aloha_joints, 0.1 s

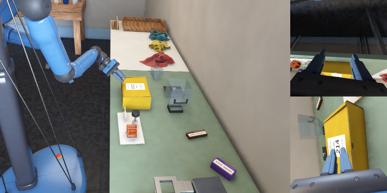R joints -51 16 78 -54 -93 -23, 503 25 126, 63 -52 -58, -64 9 -76, 13. L joints -29 -53 137 0 -49 1, 227 134 105, 49 -27 -83, 48 88 0, 66. Torso joints 746. Base. Camera 103 -1212 837, 35 77 -54, 93 -36 9
[-0.511, -0.933, 2.384, -0.005, -0.850, 0.011, 0.70, -0.898, 0.280, 1.361, -0.950, -1.625, -0.395, 0.14, 0.746, 0.000, 0.000, 0.000]

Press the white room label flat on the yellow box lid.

[-0.510, -0.933, 2.384, -0.006, -0.850, 0.010, 0.70, -0.842, 0.194, 1.542, -0.825, -1.535, -0.490, 0.14, 0.746, 0.000, 0.000, 0.000]
